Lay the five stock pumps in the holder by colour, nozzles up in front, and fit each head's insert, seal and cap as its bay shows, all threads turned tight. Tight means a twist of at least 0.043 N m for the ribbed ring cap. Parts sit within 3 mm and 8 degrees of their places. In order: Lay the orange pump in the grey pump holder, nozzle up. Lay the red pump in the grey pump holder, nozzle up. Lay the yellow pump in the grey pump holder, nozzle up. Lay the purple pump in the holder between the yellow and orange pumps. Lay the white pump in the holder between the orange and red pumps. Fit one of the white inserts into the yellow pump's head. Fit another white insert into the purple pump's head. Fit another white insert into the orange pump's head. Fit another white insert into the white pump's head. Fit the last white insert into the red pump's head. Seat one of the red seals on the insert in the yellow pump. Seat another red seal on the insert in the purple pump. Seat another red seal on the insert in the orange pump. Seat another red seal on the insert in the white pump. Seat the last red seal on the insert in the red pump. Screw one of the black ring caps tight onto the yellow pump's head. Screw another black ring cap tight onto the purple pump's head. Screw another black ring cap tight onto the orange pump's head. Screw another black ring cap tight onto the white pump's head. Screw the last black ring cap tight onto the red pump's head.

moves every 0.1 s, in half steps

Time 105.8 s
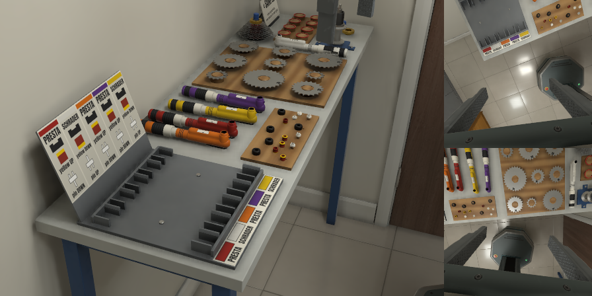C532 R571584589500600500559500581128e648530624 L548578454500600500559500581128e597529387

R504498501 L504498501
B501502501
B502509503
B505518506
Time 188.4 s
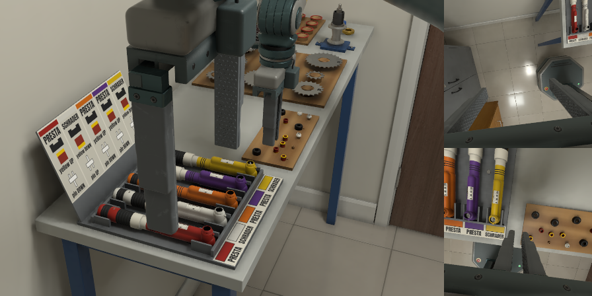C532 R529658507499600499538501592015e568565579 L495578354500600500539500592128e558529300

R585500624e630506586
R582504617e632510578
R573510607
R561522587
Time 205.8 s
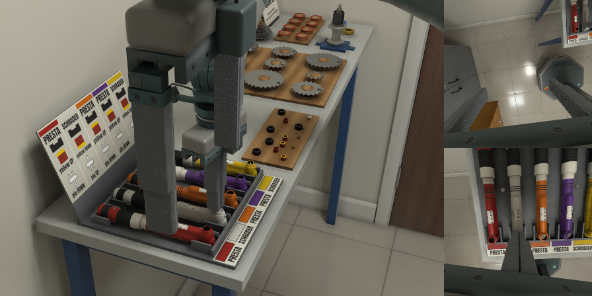C532 R499663455500600500559500581001e533566527 L495578354500600500539500592128e558529300

R506506503500550500500
R504504503500536500500
R504502503
hold
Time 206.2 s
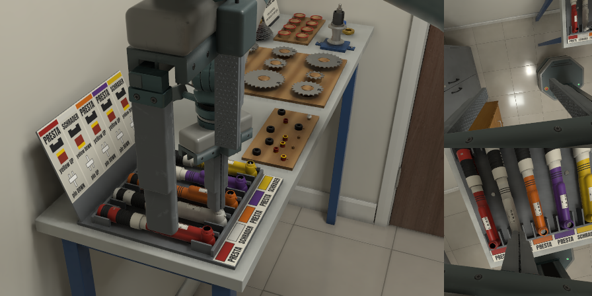C532 R499663455500600500573500568001e533565527 L495578354500600500539500592128e558529300

hold
hold
hold
R502502500500500500514
hold
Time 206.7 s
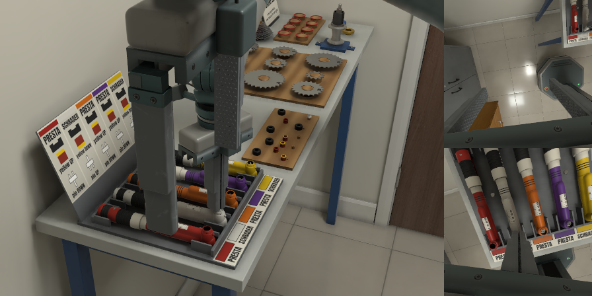C532 R499663455500600500574500568014e533565527 L495578354500600500539500592128e558529300

hold
hold
R504492501
R504480503
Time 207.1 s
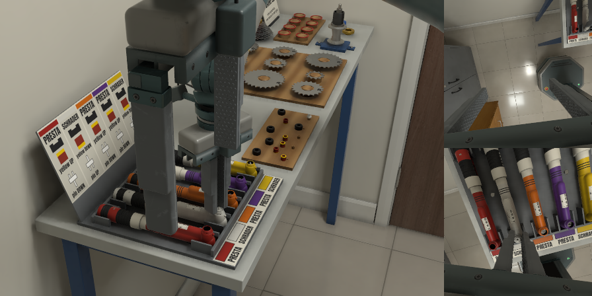C532 R499663455500600500574500568015e533565527 L495578354500600500539500592128e558529300

R507470507
R513470519500498500500
R519476528500496500500
R522484537
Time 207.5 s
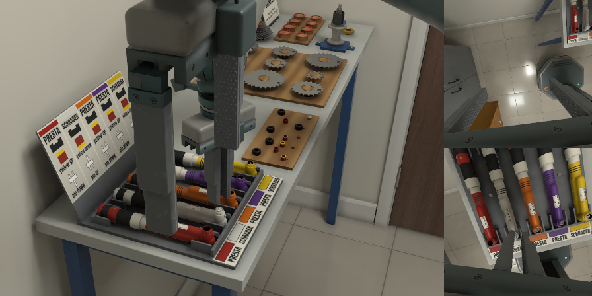C532 R501659458500600500573500569015e534563530 L495578354500600500539500592128e558529300

R526490546500494500503
R532494555500494500500
R545496574500490500500e533486571
R557496596500488500500e546484590
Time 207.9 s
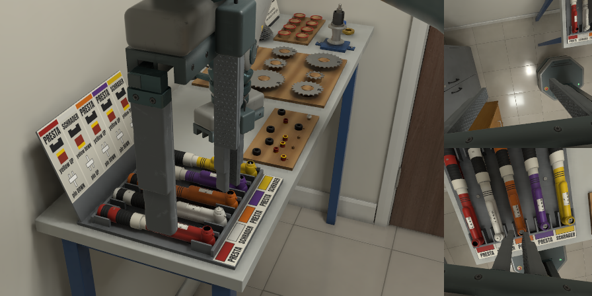C532 R506658467500600500570500571018e538561538 L495578354500600500539500592128e558529300

R568498615500486500500e559486607
R572498625500484500500e570490615
R576498628500484500500e578492614
R576498628500484498500e586496616
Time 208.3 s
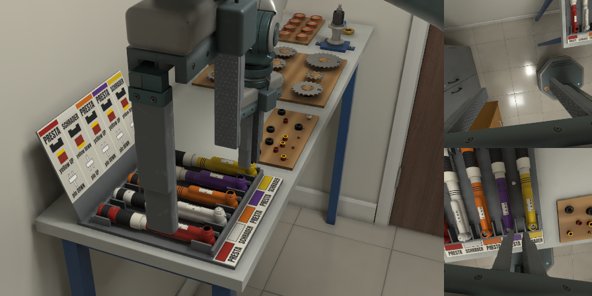C532 R517658486499600500564501577018e549559555 L495578354500600500539500592128e558529300

R576498628500484498500e593498611
R576498628500484498500e600500606
R578500629500484498500e609502604
R578500629500484498500
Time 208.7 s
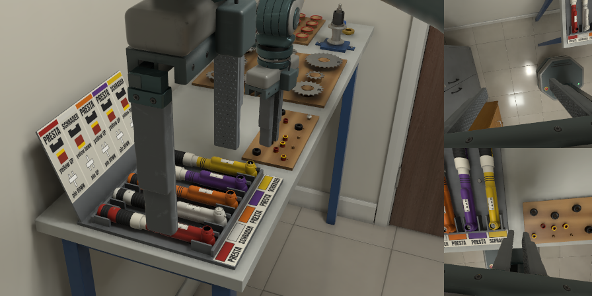C532 R528658506500600499557501582018e564558573 L495578354500600500539500592128e558529300

R577500631502486500500
R575498630502486500500
R576498628502484500500e637512581
R576498628500484498500e645514574
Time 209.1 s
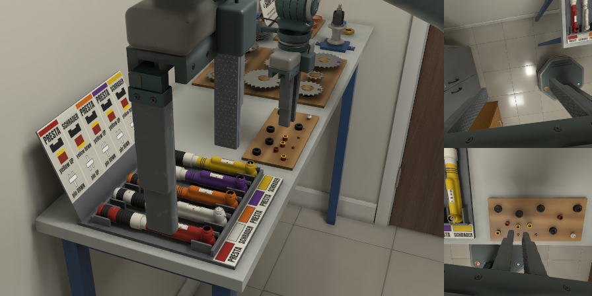C532 R540658527499600499549501587018e586560589 L495578354500600500539500592128e558529300

R576500626500484498500e647518564
R573500622500486498500e646524556
R568506615502486500500e636530544
R562512603502488500500e624546535
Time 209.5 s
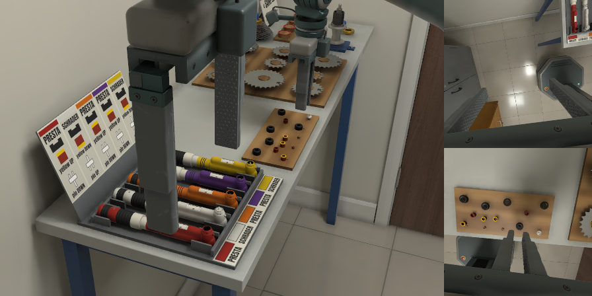C532 R549658544500600499543501590018e609564598 L495578354500600500539500592128e558529300

R550524583502490500500e597552526
R536536560502492498500e562548518
R522536535e531536510
R511526518e513520507
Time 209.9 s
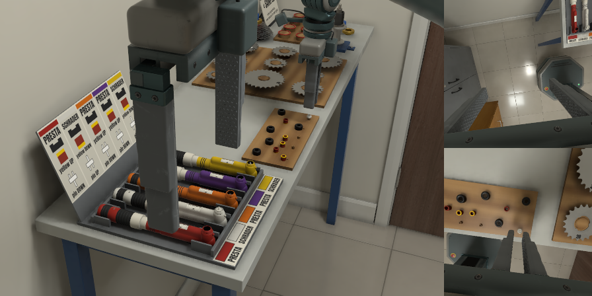C532 R556664555500600500538500592018e622571602 L495578355500600500539500592128e558529300

hold
hold
hold
hold
hold
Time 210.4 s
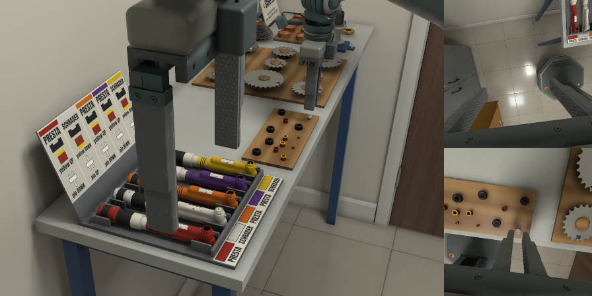C532 R556665556500600500538500592018e623572602 L495578354500600500539500592128e558529300

R502510500
R502520500
R502528500
R502528500
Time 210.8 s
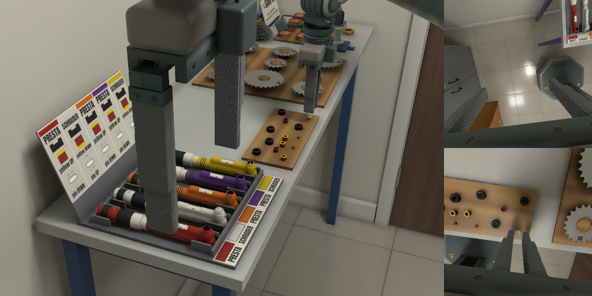C532 R556667556500600500538500592018e622573602 L495578354500600500539500592128e558529300

R502522500
R502516498
hold
hold
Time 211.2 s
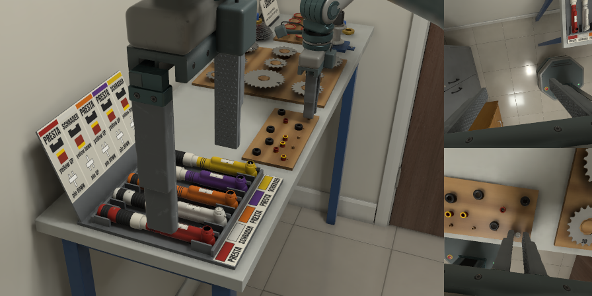C532 R556671556500600500538500592018e621575602 L495578354500600500539500592128e558529300

hold
hold
R500500500500500502493
hold
hold
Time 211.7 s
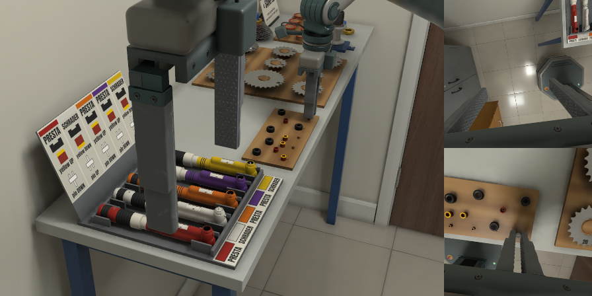C532 R556671556500600500538500592011e621575602 L495578354500600500539500592128e558529300

R502498500500500500496
hold
R502498500500500500497
hold
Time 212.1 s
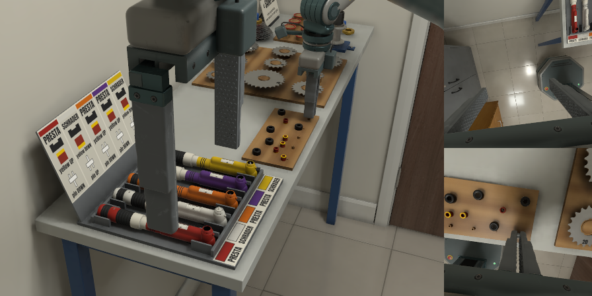C532 R556671556500600500538500592005e621575603 L495578354500600500539500592128e558529300

hold
R502492500
R502478500
R501454496
R498426489e505468497
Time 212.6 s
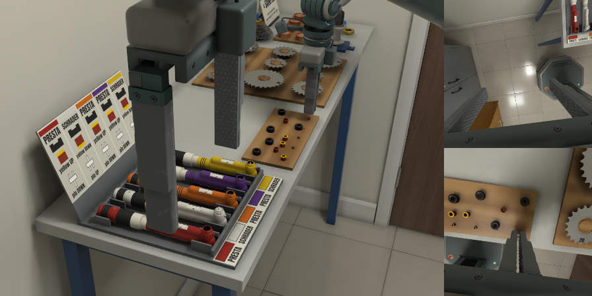C532 R556667556500600500538500592005e622574602 L495578354500600500539500592128e558529300

R487410469e481452490
R471406440e444442483
R454424410e403440474
R442450385e371446463
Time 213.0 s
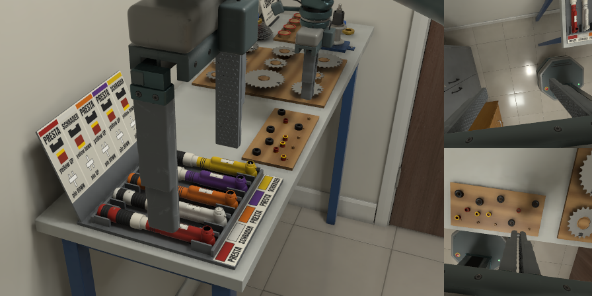C532 R551654546499600500538500592005e616566600 L496578354500600500539500592128e558529300

R435474372e350458451
R434490365e342466440
R432496363e344472430
R432498365e348480421
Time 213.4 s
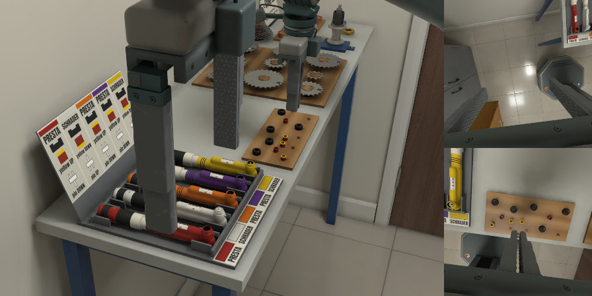C532 R540652526500600501538499592005e592560592 L495578354500600500539500592128e558529300

R432498365e354486411
R432498363e361488405
R432498363e369490398
R432500363e378494394
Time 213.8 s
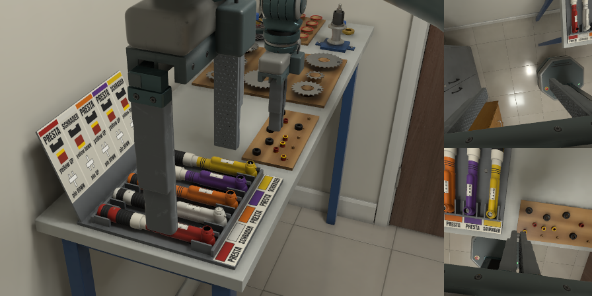C532 R529651504500600501538499592005e569557577 L495578354500600500539500592128e558529300

R432500365e387498389
R432500365e396502385
R432498365e404506382
R432498365e412508382
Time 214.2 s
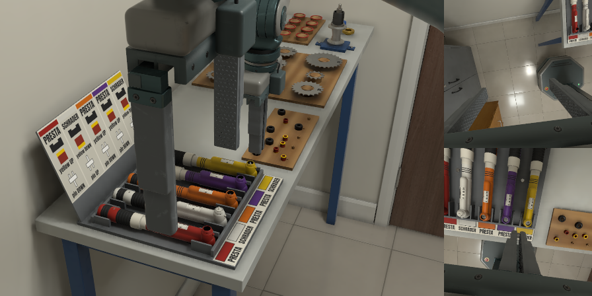C532 R518652483500600501538499592005e552556559 L495578354500600500539500592128e558529300

R432498365e419510377
R432498365e426514374
R433498367e434518374
R435498370e442520373
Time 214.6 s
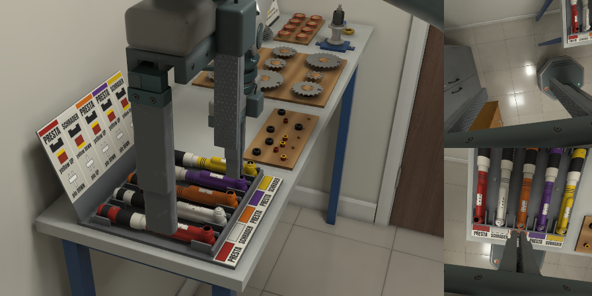C532 R506652461500600500538499592005e539558538 L495578354500600500539500592128e558529300

R441500379e451522381
R449504395e461522393
R457510415
R467520435
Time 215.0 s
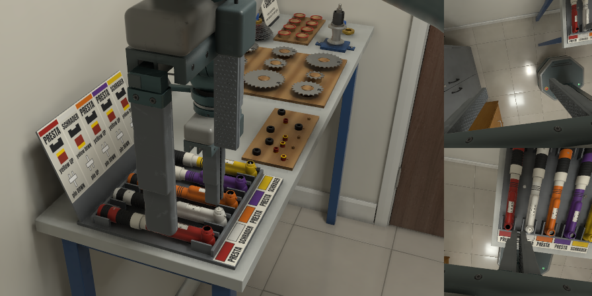C532 R498653445500600500538499592005e532561521 L495578354500600500539500592128e558529300

R478522457
R488516475
hold
R500502498
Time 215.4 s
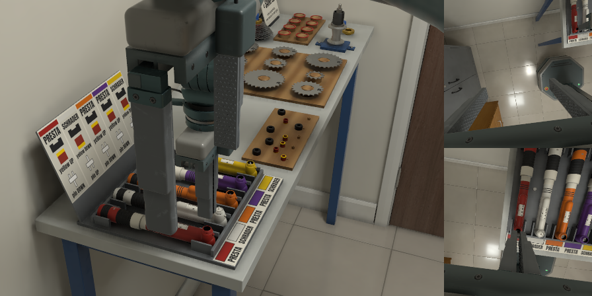C532 R495655441500600500538500592005e530564515 L495578354500600500539500592128e558529300

hold
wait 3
R504498503
hold
hold
